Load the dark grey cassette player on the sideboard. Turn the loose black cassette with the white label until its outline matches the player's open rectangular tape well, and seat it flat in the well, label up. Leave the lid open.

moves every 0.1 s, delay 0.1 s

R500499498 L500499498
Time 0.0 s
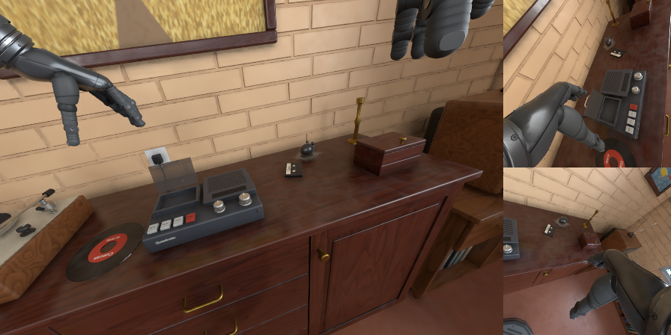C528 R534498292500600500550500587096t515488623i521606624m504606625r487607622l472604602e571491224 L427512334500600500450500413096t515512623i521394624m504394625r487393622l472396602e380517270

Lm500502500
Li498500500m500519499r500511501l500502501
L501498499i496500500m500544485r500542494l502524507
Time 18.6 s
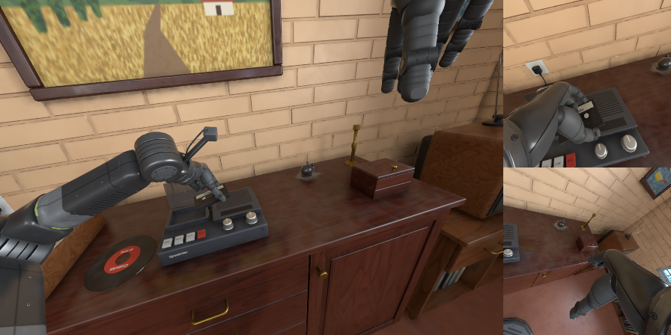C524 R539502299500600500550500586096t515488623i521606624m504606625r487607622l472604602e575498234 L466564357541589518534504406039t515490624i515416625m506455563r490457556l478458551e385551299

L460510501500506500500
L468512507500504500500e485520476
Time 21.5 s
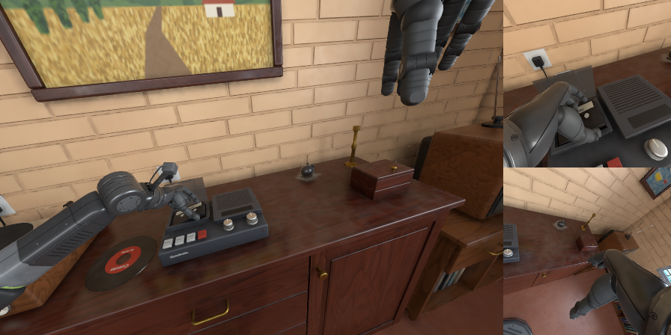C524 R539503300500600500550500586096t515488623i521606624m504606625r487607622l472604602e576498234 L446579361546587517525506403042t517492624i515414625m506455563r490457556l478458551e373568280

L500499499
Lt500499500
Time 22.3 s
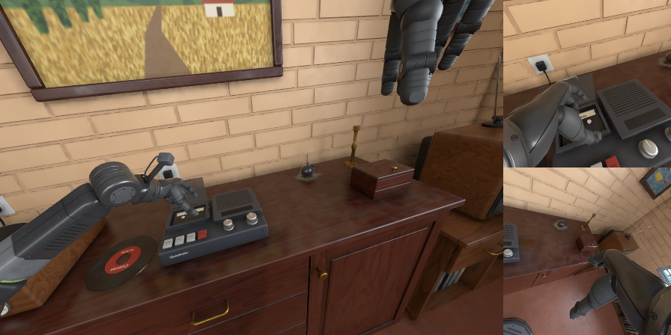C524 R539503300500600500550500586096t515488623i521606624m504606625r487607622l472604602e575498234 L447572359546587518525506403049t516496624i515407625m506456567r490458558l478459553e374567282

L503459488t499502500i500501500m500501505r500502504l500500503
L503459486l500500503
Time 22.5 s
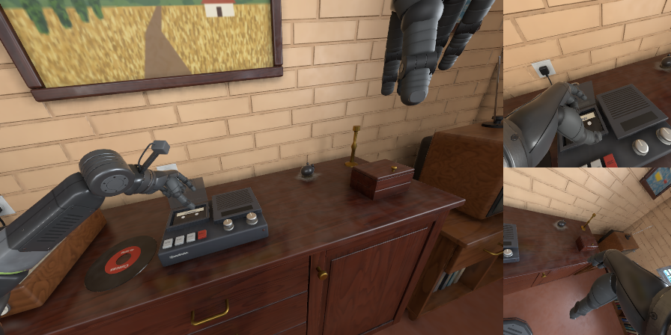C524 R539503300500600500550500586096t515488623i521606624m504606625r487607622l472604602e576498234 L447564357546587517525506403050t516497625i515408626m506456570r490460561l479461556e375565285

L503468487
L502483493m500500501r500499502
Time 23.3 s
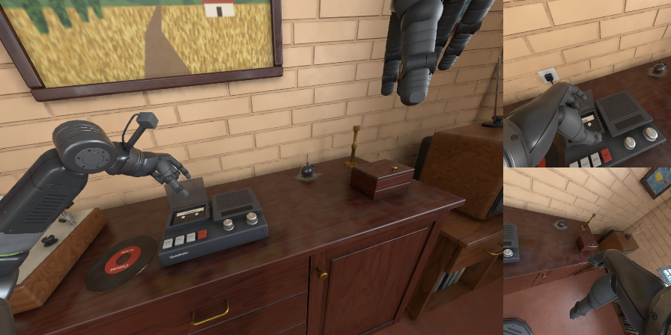C524 R539503300500600500550500586096t515488623i521606624m504606625r487607622l472604602e575498234 L448552353547587517524506403051t515498624i515408625m506457574r490460566l479461559e378560289

hold
hold
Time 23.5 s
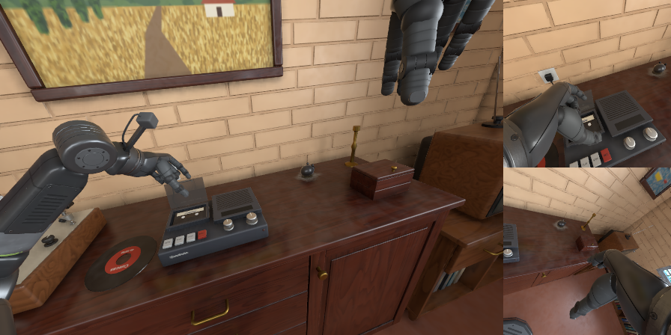C524 R539503300500600500550500586096t515488623i521606624m504606625r487607622l472604602e575498234 L448552353547587517524506403051t515498624i515408625m506457574r490460566l479461559e378560289

hold
hold
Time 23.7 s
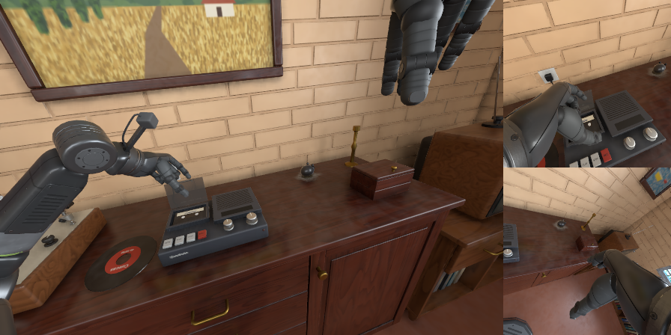C524 R539503300500600500550500586096t515488623i521606624m504606625r487607622l472604602e576498234 L448552353547587517524506403051t515498624i515408625m506457574r490460566l479461559e378560289

done
